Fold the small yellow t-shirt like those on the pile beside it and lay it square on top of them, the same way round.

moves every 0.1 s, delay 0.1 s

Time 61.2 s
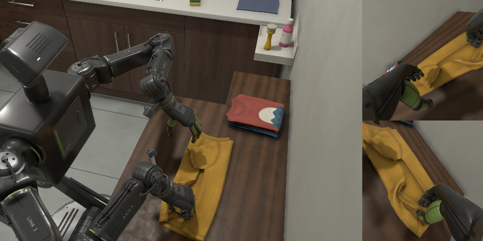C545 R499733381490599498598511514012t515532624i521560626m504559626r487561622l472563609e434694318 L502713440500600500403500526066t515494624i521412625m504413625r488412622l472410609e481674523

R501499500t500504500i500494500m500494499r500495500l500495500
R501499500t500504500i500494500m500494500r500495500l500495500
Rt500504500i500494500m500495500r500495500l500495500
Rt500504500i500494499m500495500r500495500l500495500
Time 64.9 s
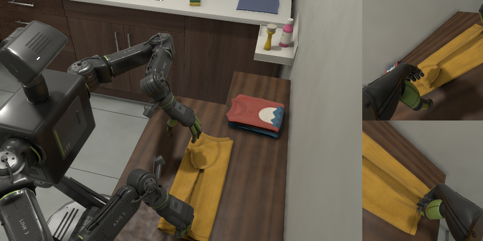C545 R499731367495600501597505478000t516539625i523551626m504548626r487547622l473549609e428693313 L502713440500600500403500526066t515494624i521412625m504413625r488412622l472410609e481674523

hold
hold
Rt501517494l500501500 L501499498500502500500t500492500i500507500m500507500r500507500l500506500
Rt500508497i498498499m500502499r500507501l498507501 L503498496500504500500t500487500i500512500m500512500r500511500l500511500
Rt499493499i499512501m499516501r499517501l498516501 L504498496500505500500t500487500i500512500m500512500r500511500l500511500
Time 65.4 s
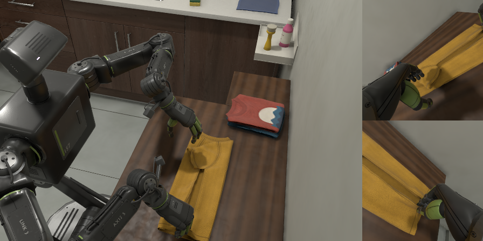C545 R499731366495600501597505478000t516539625i522552626m504549626r487548622l472551609e428693313 L502713439500600501404500528053t515487624i521419625m504419625r488418622l473417610e481674523

Rt499484499i500518500m500520499r499522500l499520501 L504499496499505500500t500499500i500501500m501500500l500505500
Rt500481500i499519499r500518500l501514500 L504499496499505500500t501493499i500503499m500501499r500506500l500505500
Rt500487500i499512499m500511499r501510499l501508499 L504498496500505500500t500498500i500505500m500505500
Rt500495500i499504499m500505500l501506499 L504498496500504500500i500505500m500505500
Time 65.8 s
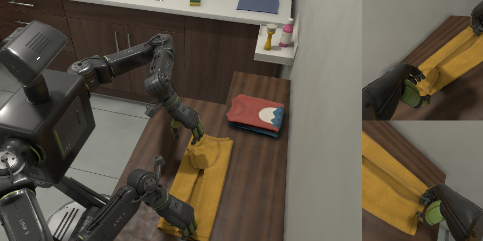C545 R499731367495600501597505478032t515523624i521571626m504569625r487571622l472570610e428693313 L505713438500600500407500536039t515479624i521425625m504424625r488427622l473425609e481675523

L504498495500505499500t500498501i500503501m500504501
R498495500500498499500 L506499491500508499500t500491499i500504500m500501500
R497492500500495498500 L509499486500511500500t500498500i500501500m500501500
R497490500499494498500 L510499484500513500500m500501500
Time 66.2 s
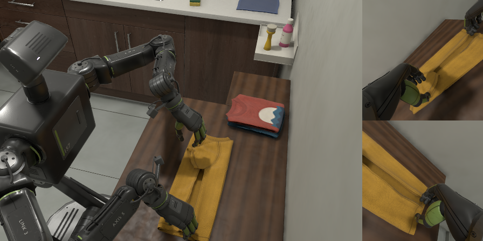C545 R499729367496600501598504481034t515522624i521571625m504571625r487572622l472574609e427693313 L508712433500600500412500547030t515474624i521430625m504428625r488428622l473426609e482676521

R498490500499494498500 L510499483499513500500
R498490500500494497500 L510499484499513500500
R497491500500493498500 L510499484500513500500
R495493500500489499500 L508500481500513500500
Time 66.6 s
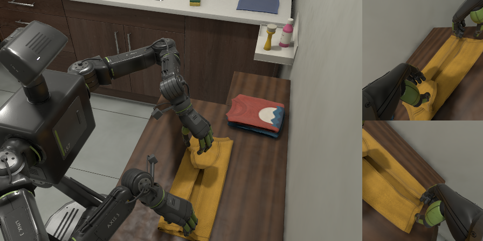C545 R498725366500600500600500491034t515522624i521571625m504571625r487572622l472574609e425691311 L513712426500600500423500563033t515477624i521429625m504429626r488428622l473426609e484677517

R495496501500485499500 L505501478499514500500
R494498501500483500500 L504500476499515499500
R494498501500483500500 L504500476500515499500
R495497501500483500500 L504500477500515500500
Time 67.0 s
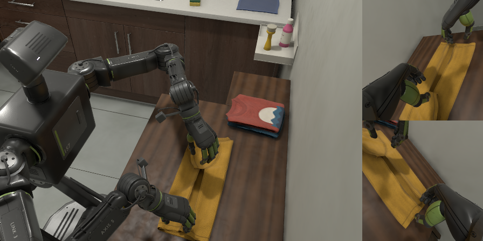C545 R496724367500600499599500515034t515522624i521571625m504571625r487572622l472574609e420691308 L515713415500600500439500579033t515477624i521429625m504429626r488428622l473426609e488678509

R495497502500483500500 L505500477499515500500
R494497502501483500500 L505501477499515500500e505500480
R494498502501483500500e492498496 L504501477500515500500e504501477
R494498501500483500500 L504500477500515499500e505504475
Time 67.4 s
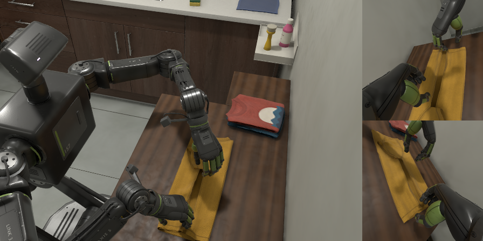C545 R494724367500600500591500540034t515522624i521571625m504571625r487572622l472574609e417691307 L518714405500600500459499591033t515477624i521429625m504429626r488428622l473426609e490679500

R495497501500483500500 L504500477499515499500
R494498502500483500500 L505501478499515500500
R494498502500483500500 L504501478500515500500
R495498502500483500500 L502501478500514500500
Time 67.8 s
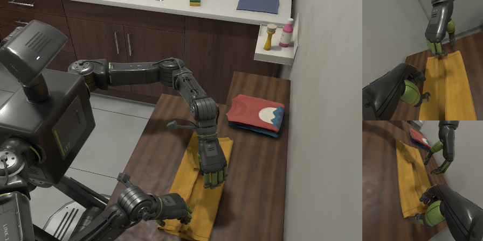C545 R492723367500600500578500562034t515522624i521571625m504571625r487572622l472574609e416690306 L520714394500600500481500598033t515477624i521429625m504429626r488428622l473426609e492681488

R496499503500484500500 L499503478500512500500
R497500503500484500500 L498503478499511499500
R497500503500484500500 L498503478499511499500
R497500503500484500500 L499504478500511500500
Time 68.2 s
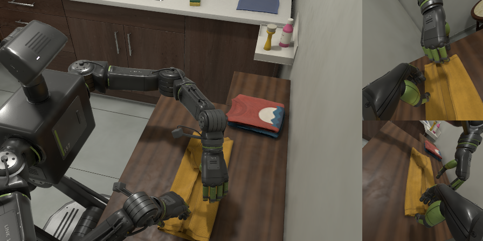C545 R491723368500600500560500580034t515522624i521571625m504571625r487572622l472574609e417692307 L520716384500600500499500600033t515477624i521429625m504429626r488428622l473426609e491683475

R497500503500484500500 L498503478500511500500
R496500503500484500500 L498503478500511500500
R496500503500484500500 L498503479500512500500
R497500502499484500500e506502503 L498503479500512499500e487492461
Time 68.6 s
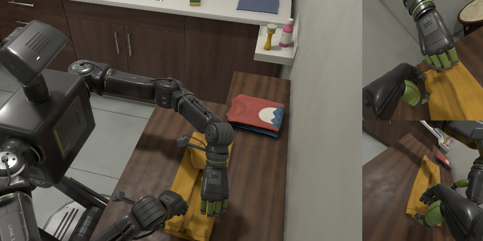C545 R490724369500600501539499592034t515522624i521571625m504571625r487572622l472574609e420693309 L519718374499600501517500599033t515477624i521429625m504429626r488428622l473426609e488683460

R497501503499486500500 L498504479499510499500e484489460
R498503503500491500500 L497508482499506500500e484494466
R499505503 L495513486e487500477
R500507503 L495516488
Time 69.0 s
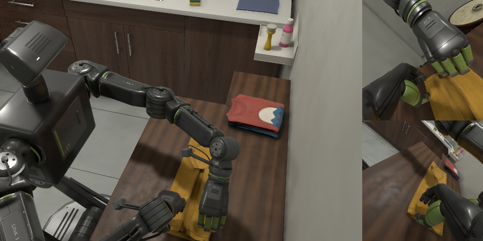C545 R489725369501600501526499597034t515522624i521571625m504571625r487572622l472574609e422694310 L518722365499600500527500596033t515477624i521429625m504429626r488428622l473426609e482680446

R500508503 L496515489
R500503502 L497508494500500499500
L498502499
hold
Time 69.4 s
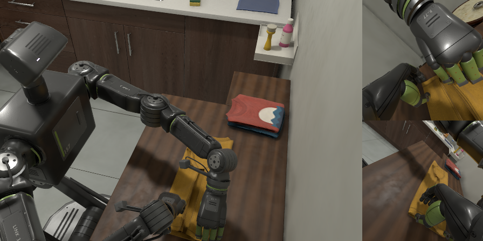C545 R489728370500600500526499597034t515522624i521571625m504571625r487572622l472574609e423695310 L518727361500600500526500596033t515477624i521429625m504429626r488428622l473426609e478682441

hold
hold
R499499501 L498499502
hold
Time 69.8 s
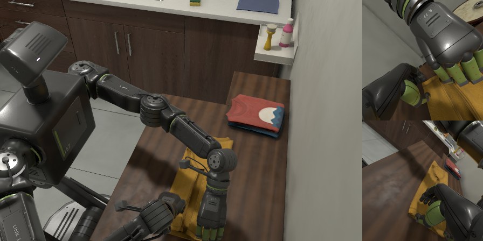C545 R489728370500600500526499597034t515522624i521571625m504571625r487572622l472574609e422695310 L518727361500600500526500596033t515477624i521429625m504429626r488428622l473426609e479682441

R499499502
hold
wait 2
R500504503 L498503502
R500509503 L497508502
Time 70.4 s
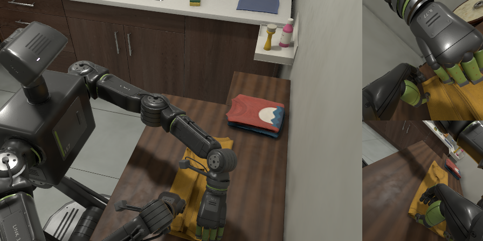C545 R489728370500600500526499597034t515522624i521571625m504571625r487572622l472574609e423696310 L517727361500600500526500596033t515477624i521429625m504429626r488428622l473426609e479682441

R500511503 L497511502
R500510503 L497510503
R499507502 L497507502
R499503502 L498503502
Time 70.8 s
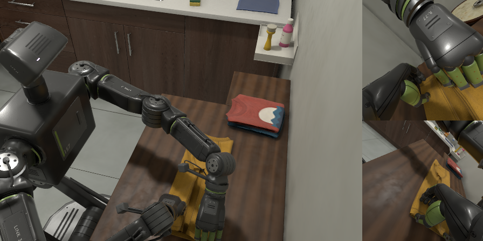C545 R490733371500600500526499597034t515522624i521571625m504571625r487572622l472574609e422698311 L517732362500600500526500596033t515477624i521429625m504429626r488428622l473426609e480685443

R499502501 L498502502
R499503501 L499503502
R500503501 L499503502
R500503501 L499503502
